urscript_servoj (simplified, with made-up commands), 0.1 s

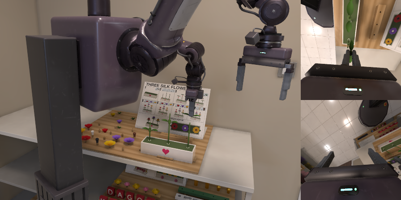R joints 27 138 -18 125 -77 43 111, 290 -439 458, 0 0 -100, 0 100 0, 110. L joints 102 -6 -112 72 -70 18 104, 489 -76 242, 0 0 -100, 91 42 0, 8. Torso joints 834. Base. Camera -395 -692 622, 68 68 -29, 71 -70 3
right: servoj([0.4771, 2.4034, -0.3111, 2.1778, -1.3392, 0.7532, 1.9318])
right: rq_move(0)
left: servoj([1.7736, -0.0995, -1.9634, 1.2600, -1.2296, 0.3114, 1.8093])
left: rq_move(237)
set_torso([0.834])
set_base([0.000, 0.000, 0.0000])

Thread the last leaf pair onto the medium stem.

right: servoj([0.4754, 2.4019, -0.3120, 2.1771, -1.3380, 0.7513, 1.9322])
left: servoj([1.7918, -0.1002, -1.9686, 1.2516, -1.2316, 0.3348, 1.8011])
left: rq_move(242)
set_base([0.000, 0.000, 0.0002])
